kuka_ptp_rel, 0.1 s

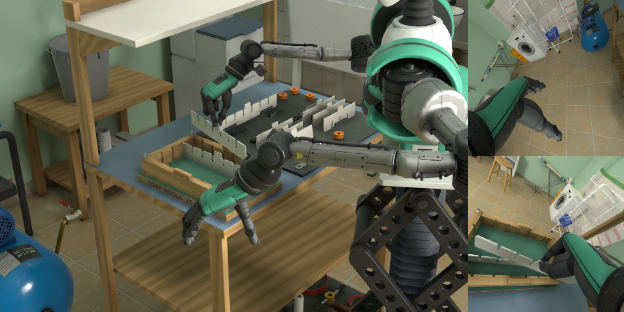R joints 28 51 -26 97 68 -59 -18, 525 -250 963, 6 6 -100, 79 61 8, 0, tips 15 39 124, 17 52 126, 7 45 65, -10 42 58, -22 41 52. L joints 88 119 -90 129 82 -50 13, 336 449 1069, 0 0 -100, -100 0 0, 96, tips 15 12 123, 21 -106 124, 4 -106 125, -13 -107 122, -28 -104 102. Torso joints 352. Base. Camera 46 1548 1833, 21 -86 -47, -98 -22 -3

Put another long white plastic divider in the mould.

R: PTP_REL {A1 1.60, A2 -2.04, A3 -1.13, A4 -1.40, A5 1.09, A6 -0.95, A7 -3.00}
